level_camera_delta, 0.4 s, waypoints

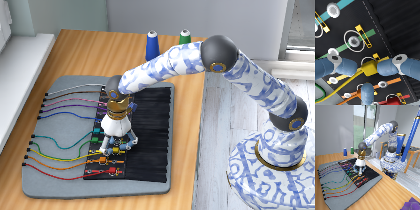R -156 1204 1153, -11 99 0, 45 5 -89, 30, tips 0 -23 132, 19 11 132, -21 12 132. Camera 1245, -1 66 75, 100 2 0

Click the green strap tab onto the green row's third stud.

R460490526501500500501t500500500i501501501m500500501
